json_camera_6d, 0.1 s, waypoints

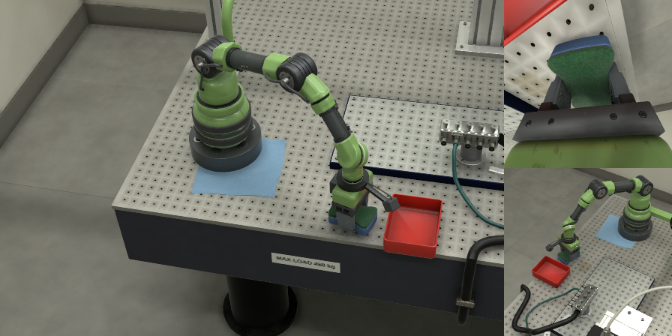R 222 101 1781, 9 72 69, -52 62 -58, 52. Camera 1343, -8 -72 -69
{"arm": {"position": [0.222, 0.101, 1.781], "rotation": [0.849, 0.311, -0.427, -0.521, 0.624, -0.583], "gripper": 0.052}}

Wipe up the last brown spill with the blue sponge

{"arm": {"position": [0.183, 0.107, 1.781], "rotation": [0.849, 0.310, -0.428, -0.522, 0.620, -0.586], "gripper": 0.049}}
